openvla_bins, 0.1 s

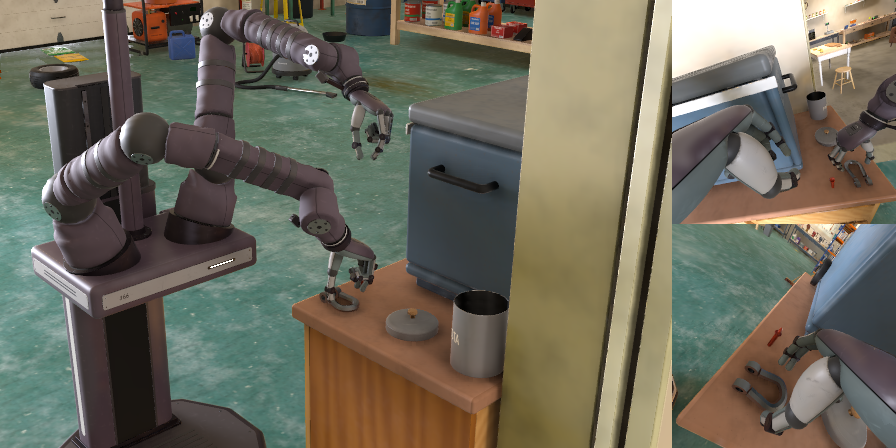R 22 145 1946, -6 90 43, 73 -26 64, 71, tips 15 -1 140, 24 85 141, 6 85 141, -9 32 70, -22 32 63. L 71 -160 2033, -7 100 -1, -82 -6 57, 9, tips 16 -24 140, 15 -60 141, 7 -35 80, -9 -33 70, -22 -32 63. Camera 912, 0 -93 -38

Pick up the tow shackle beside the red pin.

128 130 129 128 128 128 159 128 128 128 128 128 128 128 128 128 128 128 128 128 128 128 128 128 128 128 128 128 19 128 128 128 128 128 128 128 128 128 128 128 128 128 128 128
